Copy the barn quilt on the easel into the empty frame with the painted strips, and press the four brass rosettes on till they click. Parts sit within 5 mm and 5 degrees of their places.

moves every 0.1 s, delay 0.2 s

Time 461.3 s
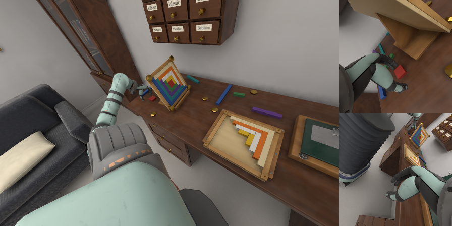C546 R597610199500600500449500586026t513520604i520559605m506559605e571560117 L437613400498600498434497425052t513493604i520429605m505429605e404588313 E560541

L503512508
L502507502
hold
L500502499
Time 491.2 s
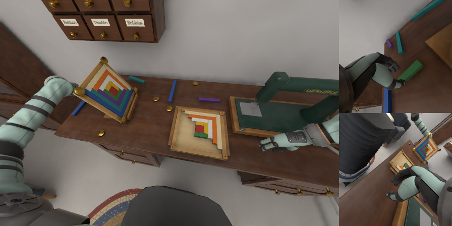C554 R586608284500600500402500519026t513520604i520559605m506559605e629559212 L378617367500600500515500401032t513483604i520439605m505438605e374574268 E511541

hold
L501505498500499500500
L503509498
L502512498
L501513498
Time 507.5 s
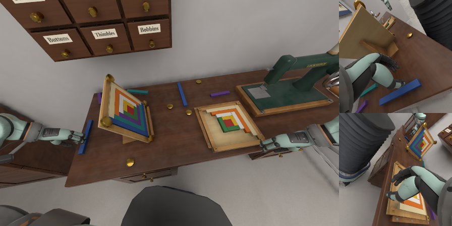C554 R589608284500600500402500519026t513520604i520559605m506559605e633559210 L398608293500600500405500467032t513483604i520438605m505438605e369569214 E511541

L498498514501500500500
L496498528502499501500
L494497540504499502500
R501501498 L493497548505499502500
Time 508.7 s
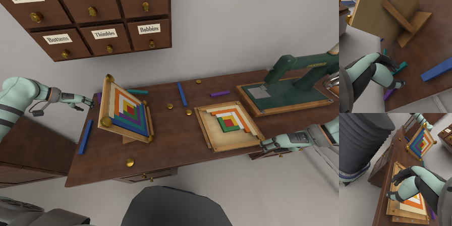C554 R589608284500600500402500519026t513520604i520559605m506559605e633559210 L390607341494599515407500463032t513483604i520438605m505438605e370569254 E511541

L495510543507498503500
L497515533505498503500
L499518522504498502500
L501516510504499502500
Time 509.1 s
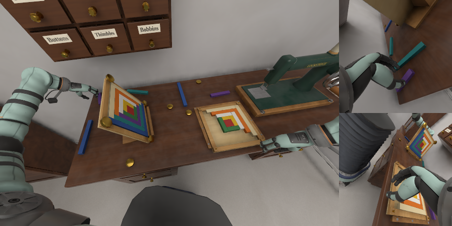C554 R589608284500600500402500519026t513520604i520559605m506559605e633559210 L386610362491597523408500461032t513483604i520438605m505438605e380572272 E511541

L502512502
L501506498
hold
hold
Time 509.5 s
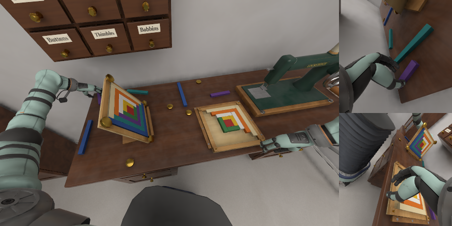C554 R589608284500600500402500519026t513520604i520559605m506559605e633559210 L385617369488596526409500460032t513483604i520438605m505438605e385575278 E511541

hold
hold
L502499497
L503498497
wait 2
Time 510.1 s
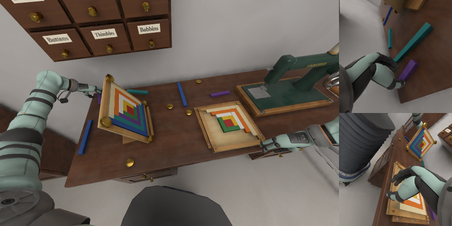C554 R589608284500600500402500519026t513520604i520559605m506559605e633559210 L385617369488596526409500460032t513483604i520438605m505438605e385575278 E511541

L501503498501499500500
L501508499501498500500
L501511499
L502512498
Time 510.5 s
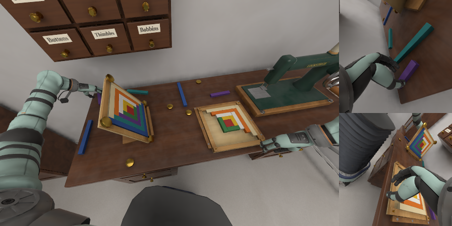C554 R589608284500600500402500519026t513520604i520559605m506559605e633559210 L385618370488596527409500459032t513483604i520438605m505438605e385575278 E511541

L502509498
L501505497500499500500
L501502497
hold
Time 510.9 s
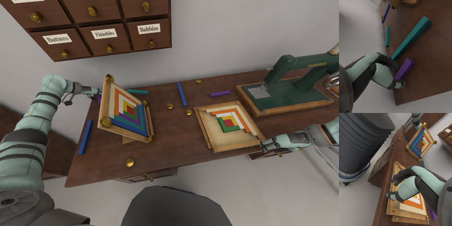C554 R589608284500600500402500519026t513520604i520559605m506559605e633559210 L385623370488596527409500458032t513483604i520438605m505438605e387577279 E511541

hold
Lt500496500i500503500m500503500
Lt500494500i500508500m500508500
Li500510500m500510500
Lt500495500i500505500m500505500
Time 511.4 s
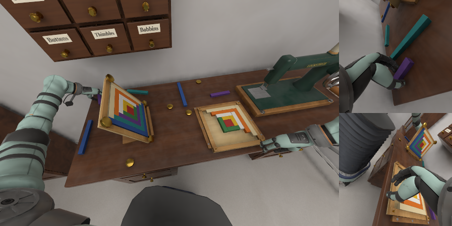C554 R589608284500600500402500519026t513520604i520559605m506559605e633559210 L385624370488596526409500458031t513483604i520438605m505439605e387578279 E511541

Lt500496500i500505500m500504500
Lt500501500i500501500m500501500
Lt500495499i499504499m500504499
Lt501489497i499506498m500506497
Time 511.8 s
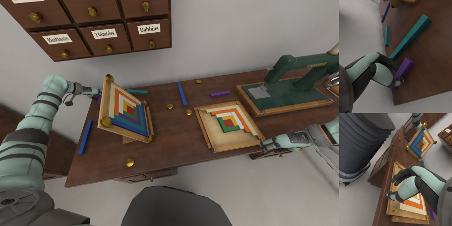C554 R589608284500600500402500519026t513520604i520559605m506559605e633559210 L385623370488596526409500458018t513477605i520446606m505446605e387578279 E511541

L501498496t501484495i498507497m500507496
L502492496
L502484495t501484495i499508498m499508497
L501472490
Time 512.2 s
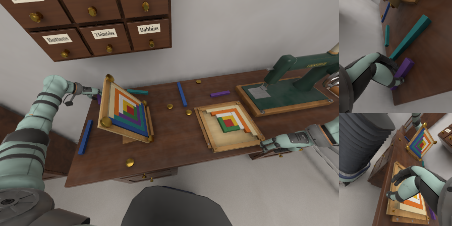C554 R589608284500600500402500519026t513520604i520559605m506559605e633559210 L385623370488596526409500458015t513476604i520448605m505449605e387578279 E511541

L500462484501500500500
L501459474501501499500m500508497
L502459465500503499500
L504461460500504499500
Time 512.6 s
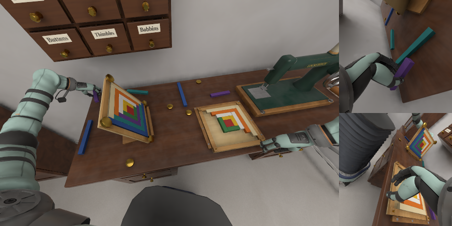C554 R589608284500600500402500519026t513520604i520559605m506559605e633559210 L385612367487595527409500458015t513476604i520448605m505449605e382574274 E511541

L505463458500505499500
L506462459500506498500
L508460462500505498500e491485482
L510459464500504499500
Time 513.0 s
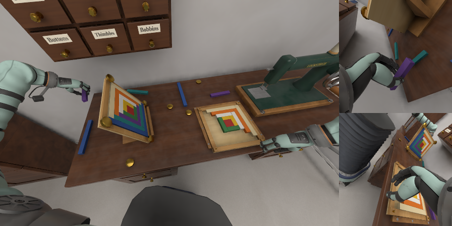C554 R589608284500600500402500519026t513520604i520559605m506559605e633559210 L387594351489595528407501463015t513476604i520449605m505449605e371565259 E511541

L511458466500503499500
L514459466
L517460465499500500500
L518463464498499500500
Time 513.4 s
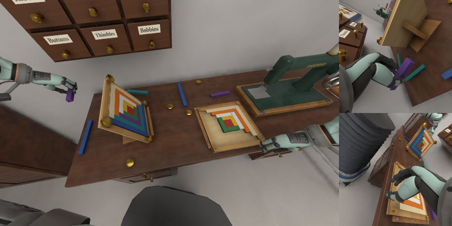C554 R589608284500600500402500519026t513520604i520559605m506559605e633559210 L391576337492595530405502469015t513476604i520449605m505449605e367558249 E511541

L518467464499498500500
L515472468499499500500
L511478473499500500500
L508485481
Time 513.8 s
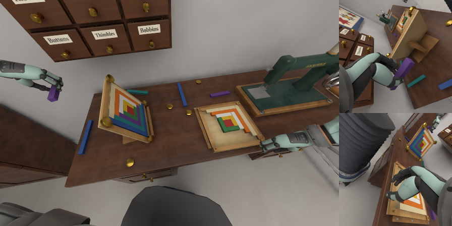C554 R589608284500600500402500519026t513520604i520559605m506559605e633559210 L399560322490595529406501467015t513476604i520449605m505449605e365554241 E511541

L504490488
L502495493
hold
hold
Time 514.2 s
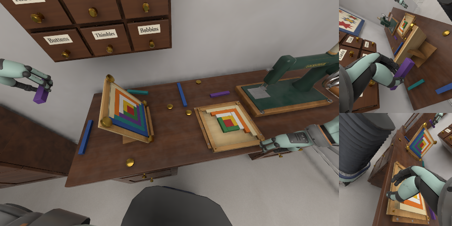C554 R589608284500600500402500519026t513520604i520559605m506559605e633559211 L402552314490595528406500467015t513476604i520449605m505449605e364552239 E511541

hold
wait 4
B502496500
B506485500
L504499498 B510472501
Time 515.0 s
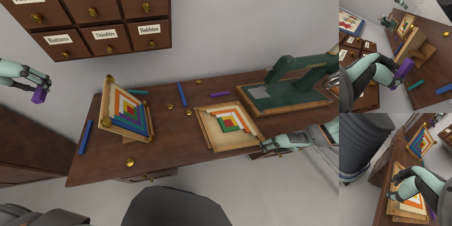C554 R589608284500600500402500519026t513520604i520559605m506559605e633559210 L402552314490595528406500467015t513476604i520449605m505449605e364552238 E511541

B512467501
B511472501
B507486501
hold
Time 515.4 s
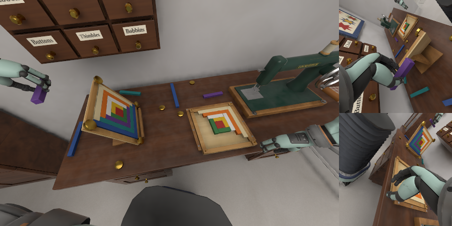C554 R587609283499600500402499519026t513520604i520559605m506559605e628559208 L401551313489595528406499467015t513476604i520449605m505449605e360551236 E511541

hold
hold
hold
hold
